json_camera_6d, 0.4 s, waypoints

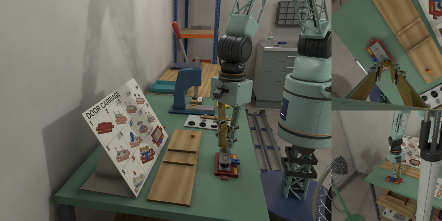R 222 117 967, 0 93 36, -58 -29 76, 24. Base. Camera 1338, -1 -93 -36
{"arm": {"position": [0.222, 0.117, 0.967], "rotation": [-0.813, 0.214, -0.542, -0.582, -0.293, 0.758], "gripper": 0.024}, "base": [0.000, 0.000, 0.000]}

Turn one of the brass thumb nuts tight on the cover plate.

{"arm": {"position": [0.222, 0.116, 0.967], "rotation": [-0.999, 0.018, -0.034, -0.038, -0.364, 0.931], "gripper": 0.000}, "base": [0.000, 0.000, 0.000]}
